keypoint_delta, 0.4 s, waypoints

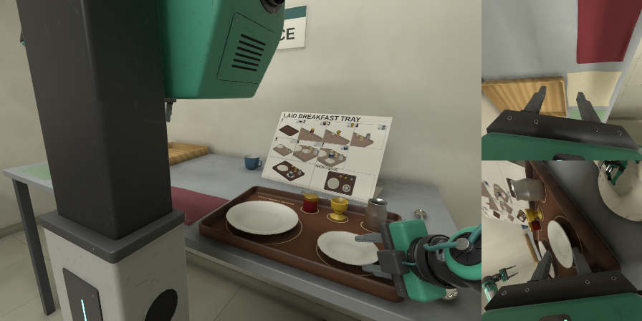R 243 293 421, -24 50 83, 15 87 -48, 43. L -319 93 994, -18 97 18, -71 0 -70, 62. Base. Camera 335, 0 25 97, 100 0 0

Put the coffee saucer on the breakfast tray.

R506495484499498500497492507 L500500500
